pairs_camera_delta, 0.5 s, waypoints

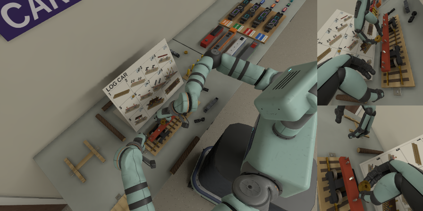R 22 76 811, 4 49 87, -99 -9 10, 16, tips 13 25 105, 20 55 105, 6 53 105. L -68 175 743, 4 49 87, -9 87 -49, 34, tips 13 -16 105, 20 -62 106, 5 -62 105. Base. Camera 1711, -4 -49 -87

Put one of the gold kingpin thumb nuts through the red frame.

R: position x=-19 y=+28 z=-1 rotation rx=-0.3 ry=+1.5 rz=+3.4 grip=-15 thumb thumb_x=+1 thumb_y=+12 thumb_z=-3 index index_x=+0 index_y=-7 index_z=-2 middle middle_x=+0 middle_y=-4 middle_z=-1 | L: position x=-1 y=+1 z=-1 rotation rx=-0.3 ry=+0.0 rz=+0.4 grip=+1 thumb thumb_x=+0 thumb_y=+0 thumb_z=+0 index index_x=+0 index_y=+0 index_z=+0 middle middle_x=+0 middle_y=+0 middle_z=+0 | base forward=+0 left=+0 turn_left=+0.0
